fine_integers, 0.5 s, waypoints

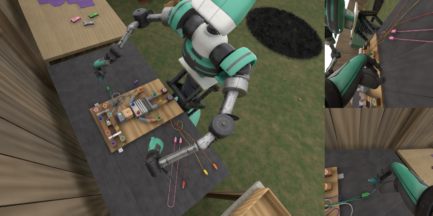R 564 -286 96, 18 19 -96, 72 -69 0, 1, tips 23 36 125, 21 59 127, 5 44 116, -9 33 67, -20 34 60. L 520 256 66, 17 -41 -90, 92 39 0, 9, tips 21 -30 124, 21 -63 125, 5 -44 116, -9 -33 67, -20 -34 60. Base. Camera 671 409 928, -34 -33 -88, -83 55 12
56366,-28637,9567,-27761,-11798,-3740,128,2276,3555,12515,2127,5918,12661,497,4448,11574,-914,3256,6691,-1974,3406,6015,51958,25590,6613,15134,22838,-3528,887,2148,-3000,12447,2102,-6340,12503,455,-4434,11588,-887,-3286,6684,-1967,-3445,6023,0,0,0

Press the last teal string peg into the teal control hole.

57993,-22801,12865,-23419,-21019,-61,43,2337,4308,12313,2072,5138,12427,503,4504,11651,-937,3255,6682,-1909,3421,6023,51968,25603,6593,15134,22838,-3533,926,2177,-2958,12445,2104,-6346,12502,454,-4441,11587,-885,-3286,6753,-1905,-3455,6015,-1,-4,1
